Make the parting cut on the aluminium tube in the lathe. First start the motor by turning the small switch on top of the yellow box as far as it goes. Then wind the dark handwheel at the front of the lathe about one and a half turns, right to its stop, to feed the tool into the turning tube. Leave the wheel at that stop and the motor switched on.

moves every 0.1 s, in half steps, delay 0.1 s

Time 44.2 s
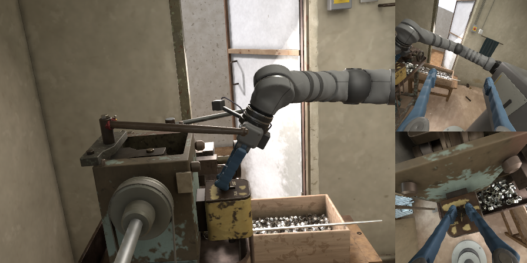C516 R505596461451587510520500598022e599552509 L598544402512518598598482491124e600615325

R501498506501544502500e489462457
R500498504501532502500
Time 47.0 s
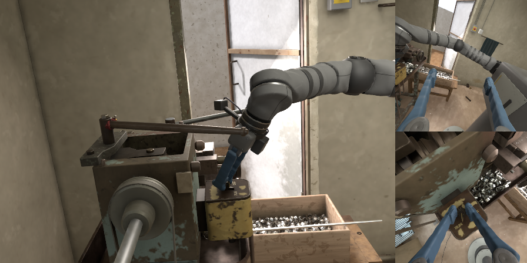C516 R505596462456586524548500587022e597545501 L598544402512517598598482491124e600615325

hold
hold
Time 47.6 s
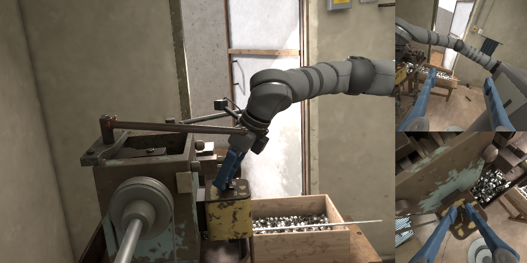C516 R505596462456586524548500587022e597545501 L598544402512517598598482491124e600615325

hold
hold
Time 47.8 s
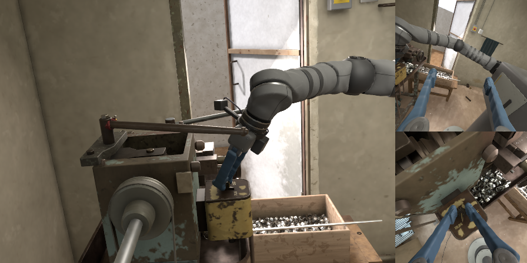C516 R505596462456586524548500587022e597545501 L598544402512517598598482491124e600615325

hold
R500500500500500500500
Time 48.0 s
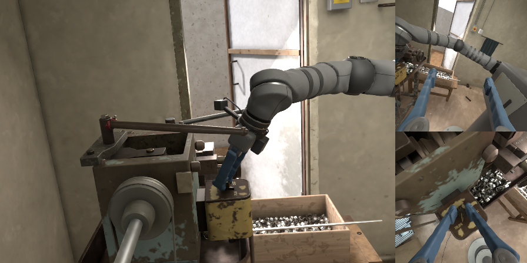C516 R505596462456586524548500587022e597545501 L598544402512517598598482491124e600615325

hold
hold
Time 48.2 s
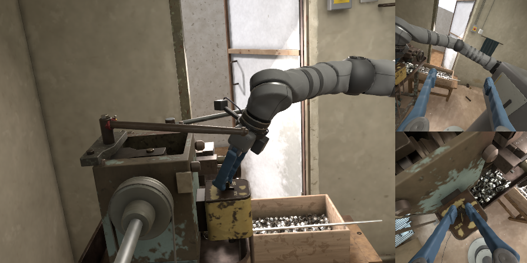C516 R505596462456586524548500587022e597545501 L598544402512517598598482491124e600615325

hold
hold
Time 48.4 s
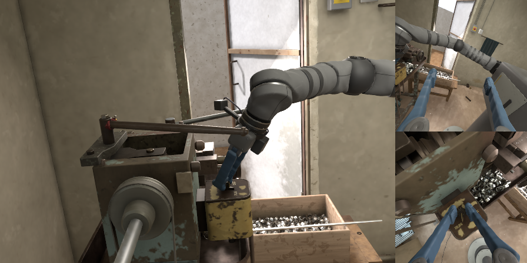C516 R505596462456586524548500587022e597545501 L598544402512517598598482491124e600615325

R500500500500500500530
hold
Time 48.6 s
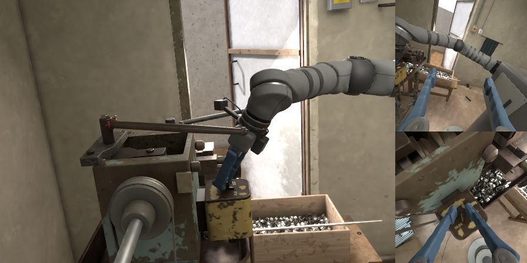C516 R505596462456586524548500587022e597545501 L598544402512517598598482491124e600615325

hold
hold
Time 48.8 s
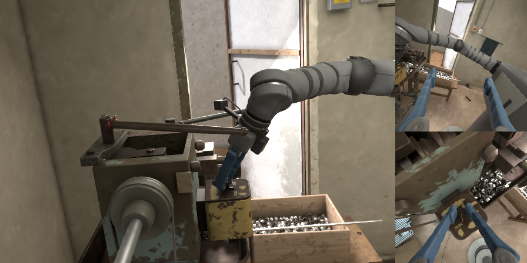C516 R505596462456586524548500587023e597545501 L598544402512517598598482491124e600615325

hold
hold
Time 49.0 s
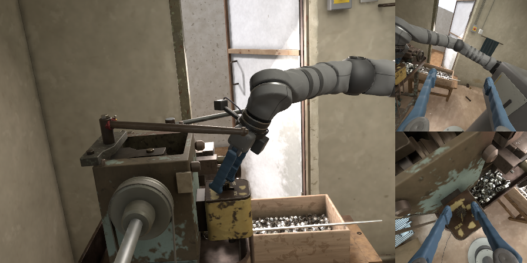C516 R505596462456586524548500587052e597545501 L598544402512517598598482491124e600615325

R502490499
R506466499500502500500
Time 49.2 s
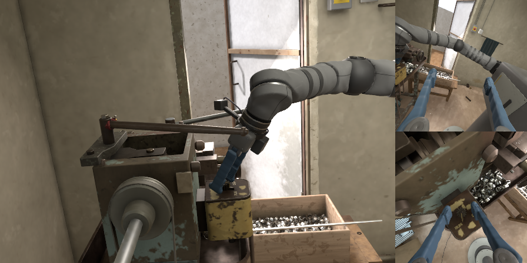C516 R505596462456586524548500587052e597545501 L598544402512517598598482491124e600615325

R515456513492498501500
R525466541472492510500
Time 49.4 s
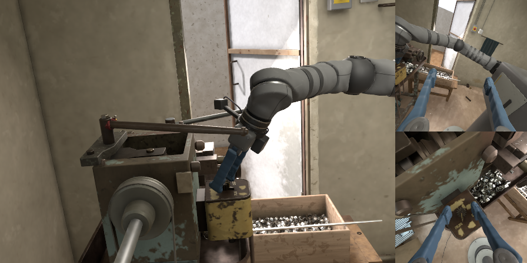C516 R505594462456586524549500587052e598544501 L598544402512518598598482491124e600615325

R541494578448486517500
R557518608426484525500
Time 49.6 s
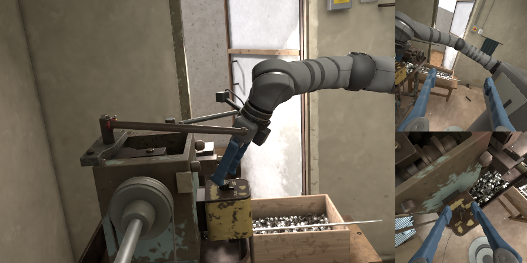C516 R507591463455587520548504588052e599543505 L598544402512517598598482491124e600615325

R572530621408490530500
R582532625394498532500
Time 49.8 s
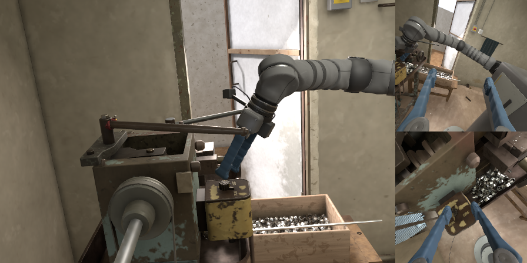C516 R510592470450586504543521588052e606550521 L598544402512517598598482491124e600615325

R588528623387510531500
R587522616381520527500e724646632
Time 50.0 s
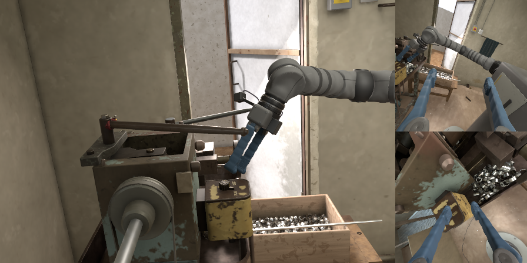C516 R516595479443580481539546580052e619563539 L598544402512517598598482491124e600615325

R581516606378530522500e716612596
R570514598375538514500e695590564
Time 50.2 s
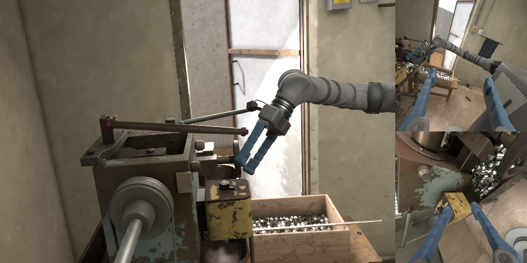C516 R523597488437567460537571560052e635576551 L598544402512517598598482491124e600615325

R558510590374544508500
R543512586374550502500
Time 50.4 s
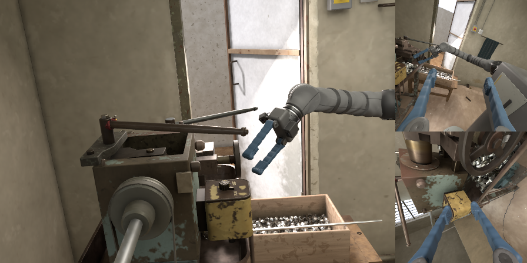C516 R529598495431549447538587531052e651583557 L598544402512517598598482491124e600615325

R532512582374552497540
R520516579372554494540
